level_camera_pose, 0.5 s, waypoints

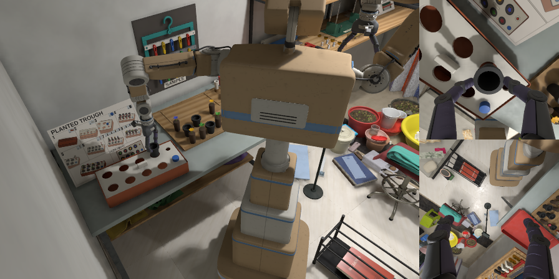R 571 600 1168, 0 100 0, -95 0 31, 126, tips 0 -74 146, 0 74 147. L -330 1000 1107, 0 100 0, 23 0 97, 50, tips 0 33 146, 0 -34 146. Base. Camera 1127, -4 66 75, 100 5 0
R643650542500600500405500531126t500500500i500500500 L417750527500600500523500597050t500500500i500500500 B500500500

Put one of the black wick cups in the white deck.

L417760527500600500523500597036t500487497i500519496
